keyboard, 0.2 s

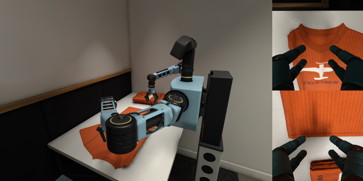R 130 484 1164, 0 100 0, -88 0 48, 50, tips 18 -33 131, 19 34 131, -19 33 131, -19 -34 131. L -151 488 628, 1 100 0, -88 1 47, 51, tips 18 34 131, 19 -33 131, -19 -34 131, -19 33 131. Base. Camera 606, -1 31 95, 100 3 0

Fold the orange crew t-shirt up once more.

R> a23 r6 w11 x1 L> a22 r7 w12 x1
